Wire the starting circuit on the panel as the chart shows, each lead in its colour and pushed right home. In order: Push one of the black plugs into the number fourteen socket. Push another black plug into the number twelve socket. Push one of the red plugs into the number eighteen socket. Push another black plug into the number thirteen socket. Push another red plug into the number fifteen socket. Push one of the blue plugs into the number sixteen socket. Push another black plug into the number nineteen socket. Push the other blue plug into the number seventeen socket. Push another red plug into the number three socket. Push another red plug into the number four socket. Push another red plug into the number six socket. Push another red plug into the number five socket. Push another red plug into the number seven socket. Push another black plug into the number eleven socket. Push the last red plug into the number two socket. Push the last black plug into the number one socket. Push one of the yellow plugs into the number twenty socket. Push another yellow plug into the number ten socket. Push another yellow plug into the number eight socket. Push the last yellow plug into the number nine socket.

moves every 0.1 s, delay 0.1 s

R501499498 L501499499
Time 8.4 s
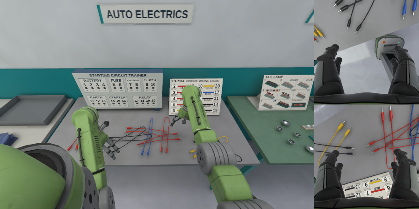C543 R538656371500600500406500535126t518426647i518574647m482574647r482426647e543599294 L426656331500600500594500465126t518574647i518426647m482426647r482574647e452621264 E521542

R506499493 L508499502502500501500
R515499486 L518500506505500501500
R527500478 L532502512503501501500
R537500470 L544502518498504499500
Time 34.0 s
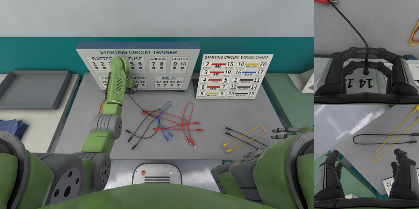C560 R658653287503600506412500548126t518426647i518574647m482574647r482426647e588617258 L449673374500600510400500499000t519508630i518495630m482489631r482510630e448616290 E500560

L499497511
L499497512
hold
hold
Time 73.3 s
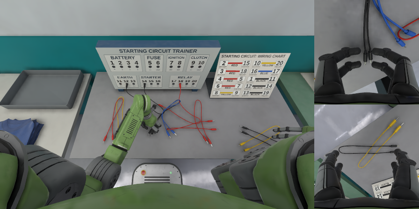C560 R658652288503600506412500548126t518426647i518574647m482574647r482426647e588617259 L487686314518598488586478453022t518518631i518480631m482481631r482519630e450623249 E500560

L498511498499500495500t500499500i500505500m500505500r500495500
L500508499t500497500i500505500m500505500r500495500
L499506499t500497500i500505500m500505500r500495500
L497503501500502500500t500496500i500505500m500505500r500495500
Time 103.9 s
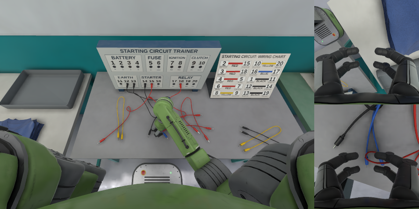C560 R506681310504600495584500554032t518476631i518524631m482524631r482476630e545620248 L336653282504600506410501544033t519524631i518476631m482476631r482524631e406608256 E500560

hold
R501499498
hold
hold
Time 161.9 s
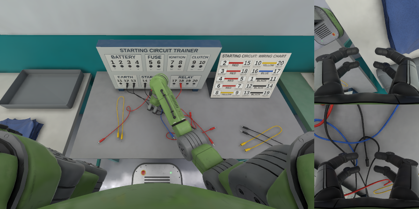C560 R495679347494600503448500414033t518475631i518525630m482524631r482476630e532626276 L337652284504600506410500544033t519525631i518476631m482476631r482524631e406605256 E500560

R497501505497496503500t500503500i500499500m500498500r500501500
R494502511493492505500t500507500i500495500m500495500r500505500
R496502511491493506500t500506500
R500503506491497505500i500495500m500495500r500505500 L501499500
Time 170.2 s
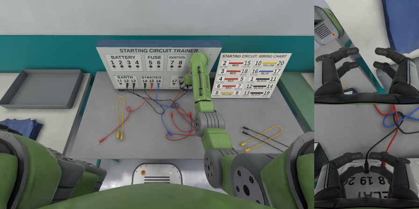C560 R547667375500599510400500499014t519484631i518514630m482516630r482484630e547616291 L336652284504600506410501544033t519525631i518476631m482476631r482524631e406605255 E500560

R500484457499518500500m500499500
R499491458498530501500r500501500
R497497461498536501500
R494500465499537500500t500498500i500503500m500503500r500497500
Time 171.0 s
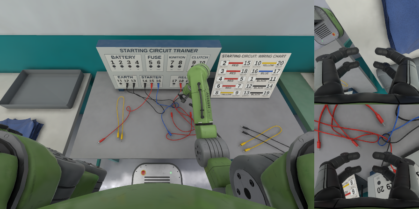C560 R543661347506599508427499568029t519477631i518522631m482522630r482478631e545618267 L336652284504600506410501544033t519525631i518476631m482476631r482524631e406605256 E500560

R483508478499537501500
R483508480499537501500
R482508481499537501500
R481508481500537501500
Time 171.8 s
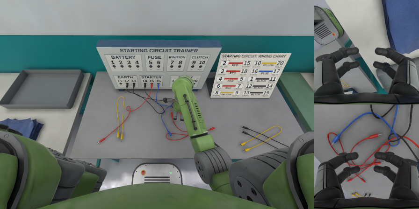C560 R528667330508600499523499597033t519476631i518524631m482524630r482476631e543614257 L336652284504600506410500544033t519525631i518476631m482476631r482524631e406605256 E500560

R479513478500536501500e500505490
R479515477500536501500e501505489
R480518476500533501500e502503487
R482519477500528501500e503502488
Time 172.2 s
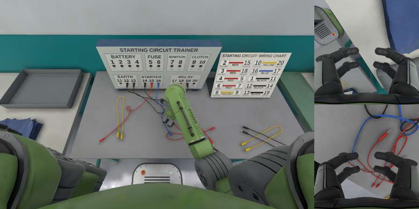C560 R519672321506600495568499573033t519476631i518524631m482524630r482476631e544614252 L337651284504600506410501544033t519525631i518476631m482476631r482524631e406605256 E500560

R488517482500517501500e503503490
R493513487500507501500e503503493
Re501502496
R500502497500500500500
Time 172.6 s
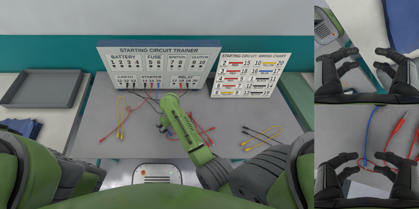C560 R513679314504600494585500552033t519476631i518524631m482524630r482476631e545615249 L337651284504600506410500544033t519525631i518476631m482476631r482524631e406605257 E500560

hold
hold
R502508497t500504500i500497500m500497500r500503500
R503516494500499500500t500506500i500495500m500495500r500505500
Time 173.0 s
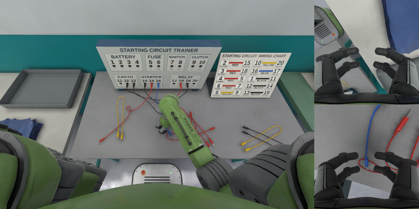C560 R512680313504600494585500552033t519476631i518524631m482524630r482476631e545615248 L336651284504600506410500544033t519525631i518476631m482476631r482524631e406605256 E500560

R504520492500498501500i500495500r500505500
R504519493501498501500t500501499i500497499m500497499r500503499
R503517495t500506497i500489495m500490495r500510495
R501513497500499500500t500502500i500496500m500496500r500504500
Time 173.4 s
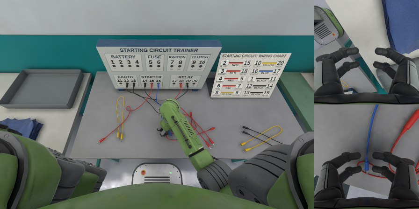C560 R514687311504600494584500554023t519481630i518520631m482520630r482480630e546618246 L337651284504600506410500544033t519525631i518476631m482476631r482524631e406605256 E500560

R501510499t500502501i500497501m500497501
R500507500t500498501i500500502m500501502r500499502
Rt500503498i500493497m500494497r500507497
R501504499t500510495i500483491m500484491r500517491
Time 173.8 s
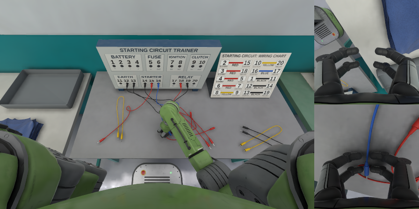C560 R514691311504600494584500555014t519484629i518514629m482515629r482485629e546619246 L336651284504600506410500544033t519525631i518476631m482476631r482524631e406605257 E500560

Rt500517490i500475483m500475483r500525483
Rt500515492i500479486m500476485r500524484
Ri500482488m500476486r500524484
Ri500483489m500478488
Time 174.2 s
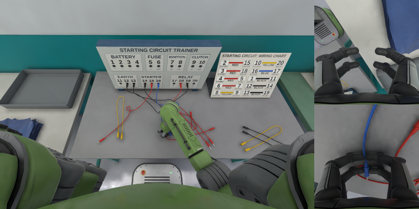C560 R514692311504600494584500555000t519491625i518505625m482510625r482489628e546619246 L336651284504600506410500544033t519525631i518476631m482476631r482524631e406605256 E500560

Rt500512494i500482489m500477488
Rt500513494i500481488m500477487r500526483
Rt500513493m500476486r500526482
Rt499514492i500480486r500527481
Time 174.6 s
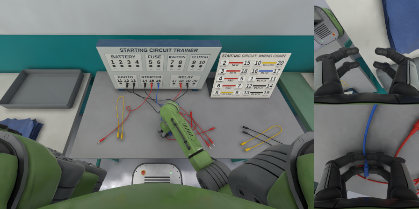C560 R514692311504600494584500555000t519492627i518505626m482509626r482489629e546619246 L336651284504600506410500544033t519525631i518476631m482476631r482524631e406605257 E500560

Rm500475485
hold
R501494499i500480486
R501483499t501513492
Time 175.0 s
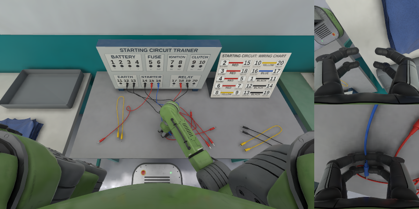C560 R514692311504600494584500555000t518493627i518504626m482509627r482489629e546619246 L336651284504600506410500544033t519525631i518476631m482476631r482524631e406605257 E500560

R500471500501493500500m500475484r500528479
R501463500500481500500t501514491i500480485r500529478
R502462504500471500500t500514491m500475484
R504466510500466499500i500479484
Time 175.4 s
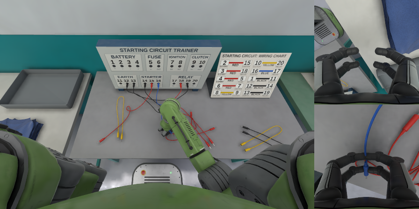C560 R514682311504600495577500564000t519493627i518503627m482508627r482488631e546616245 L336651284504600506410501544033t519525631i518476631m482476631r482524631e406605256 E500560

R506474516499464499500
R507480521499463499500
R509486523499463499500
R509490524500462500500r500530478
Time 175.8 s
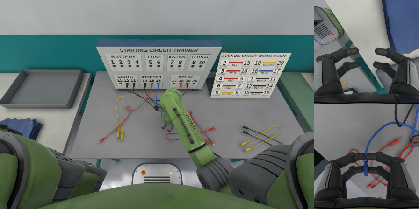C560 R516670317507600498537500593000t519493628i518504627m482508627r482488631e544614249 L336651284504600506410500544033t519525631i518476631m482476631r482524631e406605257 E500560

R509492524500462500500
R508492523501463500500
R508492522501463499500m500474483r500530477
R508492522501463499500
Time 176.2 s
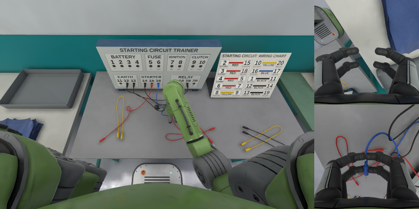C560 R519667327507600501484500599000t519493628i518504627m482508628r482489632e542615255 L337651284504600506410500544033t519525631i518476631m482476631r482524631e406605256 E500560

R508493523501462499500
R508493524501462500500
R508494524501462500500
R508495525501462500500
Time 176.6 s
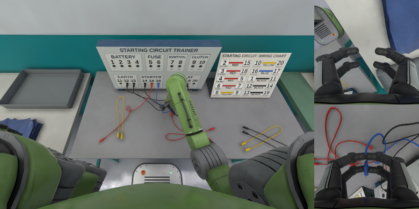C560 R521664337506600506437500577000t519493628i518504627m482508628r482489632e541617262 L337651284504600506410500544033t519525631i518476631m482476631r482524631e406605256 E500560

R508498527501463500500
R507501529501463500500
R505506532501463499500r500530476
R504511535501465499500
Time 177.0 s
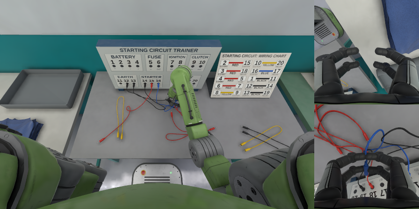C560 R524663349502600508406499535000t519493628i518504627m482508628r482489632e541619270 L336651284504600506410500544033t519525631i518476631m482476631r482524631e406605256 E500560

R502515537501474500500
R501516536
R501512530501497500500
R501506522
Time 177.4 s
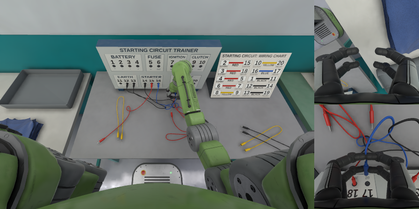C560 R525669363500600508400500499000t519493627i518504627m482508628r482489632e539618283 L336651284504600506410500544033t519525631i518476631m482476631r482524631e406605256 E500560

R500501512
R500500504
hold
R501499499501500500500
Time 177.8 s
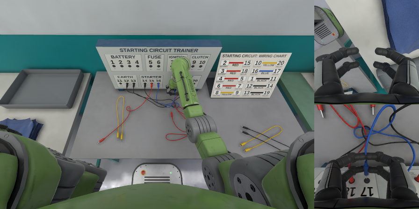C560 R524671370500600509400500499000t519493627i518504627m482508628r482489632e539617289 L336651284504600506410500544033t519525631i518476631m482476631r482524631e406605256 E500560

R501499499
hold
hold
R500500501
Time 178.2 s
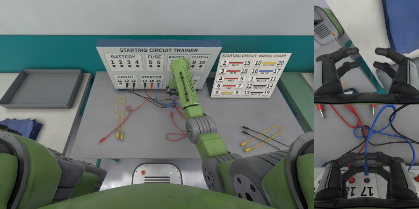C560 R525671370500600510400500499000t519493627i518504627m482508628r482489632e539617288 L336651284504600506410500544033t519525631i518476631m482476631r482524631e406605256 E500560

R500501505
R500502507
R501501507
R501499507
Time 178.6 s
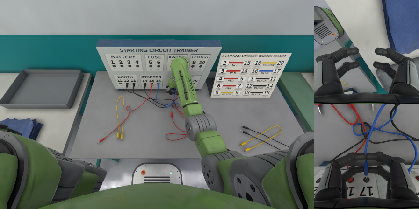C560 R524671372500600509400500499000t519493627i518504627m482508628r482489632e538616290 L336651284504600506410500544033t519525631i518476631m482476631r482524631e406605256 E500560

R501498508
R501498506
hold
R501498502t500514490
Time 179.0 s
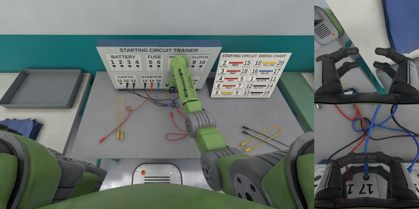C560 R524671375500600509400500499000t519493628i518504627m482508628r482489632e538615293 L337651284504600507410500544033t519525631i518476631m482476631r482524631e406605256 E500560

hold
hold
R501497504
R501496507
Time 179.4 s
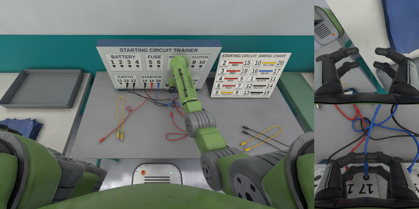C560 R524671375500600510400500499000t519493627i518504627m482508628r482489632e538615294 L337651284504600506410500544033t519525631i518476631m482476631r482524631e406605257 E500560

R501495511
R501495514
R501495516
R501495516
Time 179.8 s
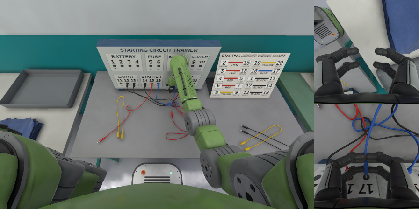C560 R524671378500600509400501499000t519494627i518504627m482508628r482489632e538614297 L337651285504600507410500544033t519525631i518476631m482476631r482524631e406605258 E500560

R501497513m500474481r500529477
hold
hold
Rt499514491i500478484
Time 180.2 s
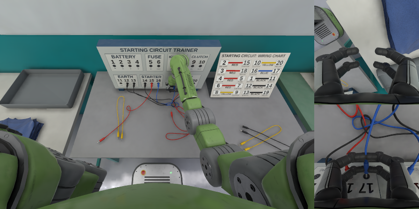C560 R524672378501600509400501498000t519494627i518504627m482508629r482490631e538614298 L337651285504600507410500544033t519525631i518476631m482476631r482524631e406605258 E500560

hold
R501494507
R501495499t500515490i500478483r500530476
R501496494t501515490r500530475
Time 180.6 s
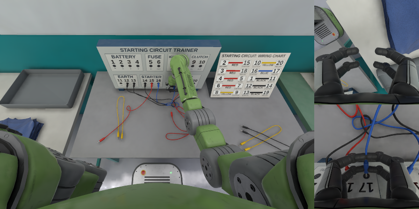C560 R524671377500600510400501499000t518494628i518504628m482508630r482489633e538614297 L337651285504600507410500544033t519525631i518476631m482476631r482524631e406605258 E500560

R501498490r500531474
R501499489
R500498489
R500498492i500477483m500473480
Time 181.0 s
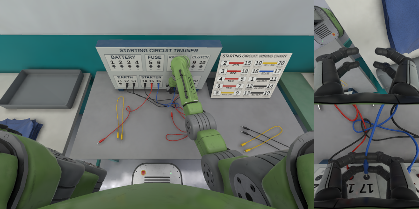C560 R524670373500600510400500499000t519494628i518504628m482508629r482489633e538615291 L336651284504600506410501544033t519525631i518476631m482476631r482524631e406605255 E500560

hold
hold
hold
hold
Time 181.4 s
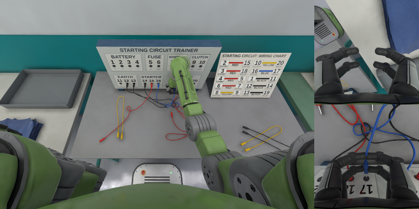C560 R524670372500600510400500499000t519494628i518504628m482508629r482489633e538616290 L336651284504600506410500544033t519525631i518476631m482476631r482524631e406605256 E500560

hold
hold
hold
R501501502
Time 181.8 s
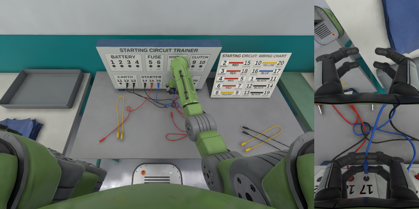C560 R524670372500600510400500499000t519494628i518504628m482508629r482489633e538616290 L336651284504600506410500544033t519525631i518476631m482476631r482524631e406605256 E500560

R502504506
R502503508
R501501507
R501498508
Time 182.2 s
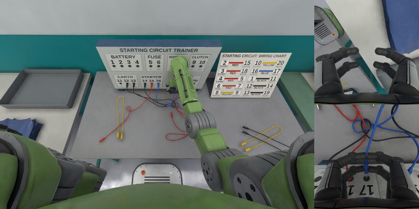C560 R524671374500600509400500499000t519494628i518504628m482508629r482489633e538615292 L337651284504600506410500544033t519525631i518476631m482476631r482524631e406605256 E500560

R502498508
R502499505
hold
R501499501
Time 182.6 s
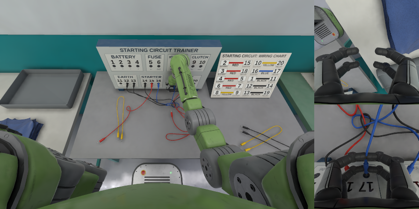C560 R524671377500600509400500499000t519494628i518504628m482508630r482489633e538613295 L337651284504600506410500544033t519525631i518476631m482476631r482524631e406605256 E500560

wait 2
R501498504
R501497507
R501497510
R501497511
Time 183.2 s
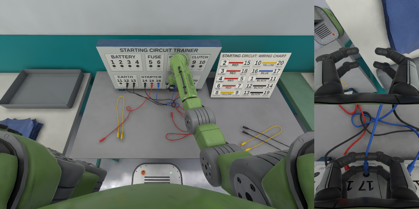C560 R524671378500600509400500499000t519494628i518504628m482508630r482489633e538613297 L337651284504600506410500544033t519525631i518476631m482476631r482524631e406605256 E500560

R501497512
hold
hold
R501498506m500473479
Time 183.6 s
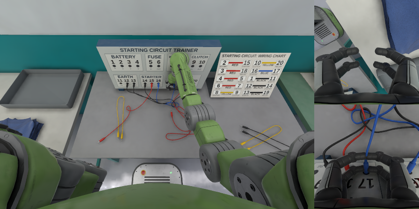C560 R524671381500600509400500499000t519494628i518504628m482508630r482489633e538611300 L337651285504600507410500544033t519525631i518476631m482476631r482524631e406605257 E500560

hold
hold
R501498503t499513491i500480485m500475482r500529477
R501498500t500504497i500491494m500487491r500517487
R501498499t500494501i500506501m500502499r500502495
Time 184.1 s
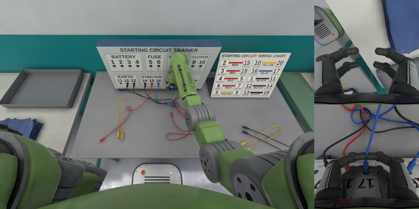C560 R524671381500600509400500499000t519494628i518504628m482508630r482488633e538611299 L337651284504600507410500544033t519525631i518476631m482476631r482524631e406605257 E500560

R501498498t500490503i500512503m500508501r500496497
R501498496t499490503i500514504m500508501r500496497
R502497493i500512503m500508501r500496498
R502497491t500498501i500504501m500503501r500496499
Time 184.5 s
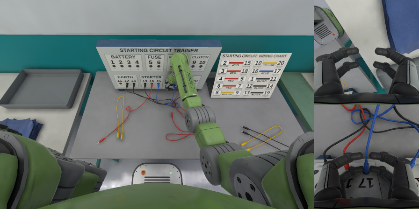C560 R524670379500600510400500499015t518484630i518515630m482515630r482486630e538612297 L337651284504600506410501544033t519525631i518476631m482476631r482524631e406605256 E500560

R502498492i500499500
R502499495t500501500m500499500
Rr500499501
R501500499
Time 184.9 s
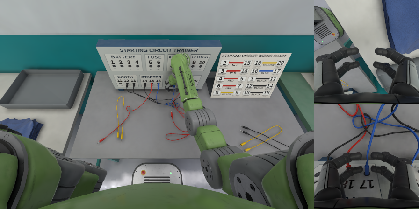C560 R525670377500600510400500499017t518484631i518516631m482517631r482483629e538613295 L337651284504600506410500544033t519525631i518476631m482476631r482524631e406605256 E500560

Rm500499500
Rt500502500i500497500m500497500r500501501
Rt500505500i500495500m500495500r500504501
Ri500495500m500495500
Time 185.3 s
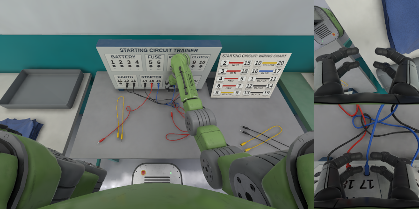C560 R525670377500600510400500499014t518485631i518515631m482515631r482483630e538613295 L337651284504600506410500544033t519525631i518476631m482476631r482524631e406605256 E500560

Rt500504500i500495500m500495500r500505500
Rt500503500i500495500m500495500r500505500
Rt500503500i500495500m500500499r500505500
Rt500504500i500495500m500501499r500500499
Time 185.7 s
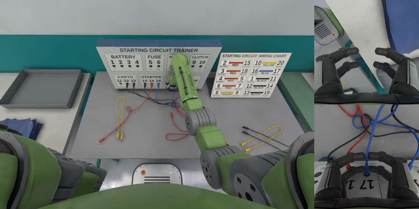C560 R525670377500600510400500499003t518490631i518509631m482511632r482488631e538613295 L337651284504600506410500544033t519525631i518476631m482476631r482524631e406605256 E500560

Rt500504500i500495500r500500499
Rt500504499i500494499
Rt500500499i500498498m500499499r500501499
Rt500508494i500487491m500488494r500512494
Rt500514489i500478483m500479486r500522486
Rt500517487i500475479m500476483r500524482
R501499501t501516489i500475481r500524484
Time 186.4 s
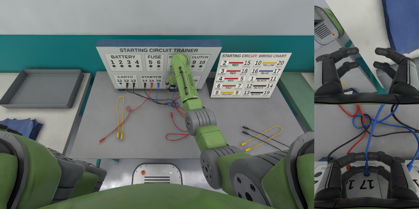C560 R525670377500600510400500499000t518492630i518507631m482511630r482489630e538613295 L336651284504600506410500544033t519525631i518476631m482476631r482524631e406605256 E500560

R501499503t501516489r500524483
R501499505i500474481m500476482r500525482
R501499507t500516489m500475482
R501499509t499517489i500474480m500474481r500526481
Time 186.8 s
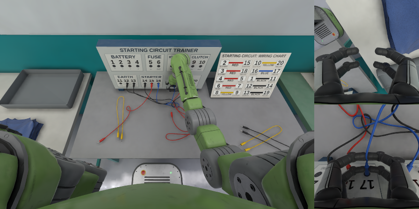C560 R525670378500600509400500499000t519493629i518506629m482511630r482489630e538613296 L337651284504600507410500544033t519525631i518476631m482476631r482524631e406605257 E500560

R501499510t499517488i500473479m500474480r500526480
hold
Ri500476481
hold
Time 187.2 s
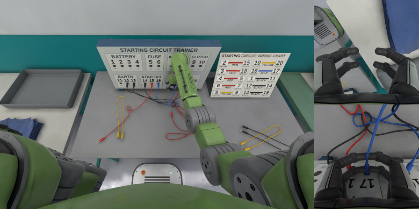C560 R525670379500600510400500499000t518496628i518503628m482511630r482489630e538612298 L337651285504600507410500544033t519525631i518476631m482476631r482524631e406605258 E500560

hold
R501500503t501513491i500479484m500476483r500524483
R501500500t501504496i500491493m500486492r500514492
R500500499t500493501i500506500m500499499r500500499
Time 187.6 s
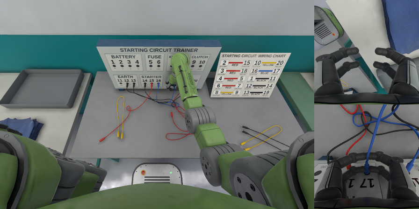C560 R525670379500599510400500499000t518495629i518504629m482511630r482489630e538612297 L337651285504600507410500544033t519525631i518476631m482476631r482524631e406605257 E500560

R500499497t500490502i500512502m500505501r500495501
R501492490i500514502r500494501
R501484480t500495501i500512502m500506501r500494502
R501479466i500505500m500502500r500498501
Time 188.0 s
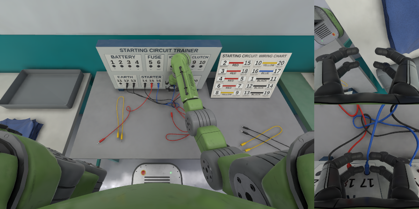C560 R525668375500599510400500499014t518485631i518515631m482515631r482485630e538613294 L336651284504600506410501544033t519525631i518476631m482476631r482524631e406605256 E500560

R501479453499499500500i500500499
R500486443499497500500i500498500
R499496439498495500500i500498500
R496515443497494500500
